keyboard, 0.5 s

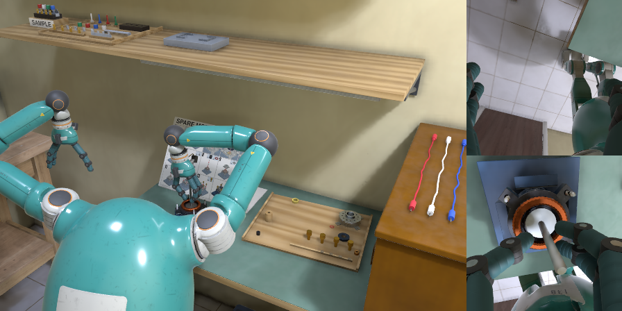R -157 833 1283, 16 98 -7, 86 -17 -48, 21, tips 0 -20 145, 12 19 147, -12 18 146. L -565 720 1312, 0 100 0, 98 0 -22, 126, tips 0 75 145, 12 -74 147, -12 -74 147. Camera 1815, 0 46 89, 100 0 0

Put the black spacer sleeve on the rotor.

R> d55 r68 w1 i1 e7 j1 z4 thumb 0 -1 0 index 0 2 0 middle 0 2 0
